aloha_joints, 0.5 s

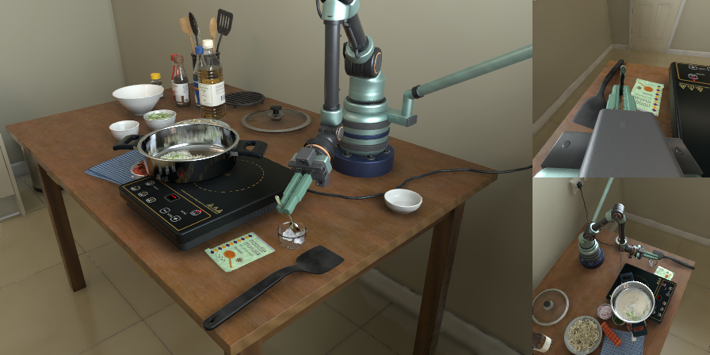R joints -19 39 144 -72 8, 421 144 92, 88 30 -37, 27 -95 -13, 7. Camera 948 721 556, -57 -69 -45, -76 65 -3
[-0.328, 0.685, 2.512, -1.252, 0.135, 0.08]

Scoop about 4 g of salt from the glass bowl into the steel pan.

[-0.338, 0.504, 2.385, -0.652, 0.036, 0.00]
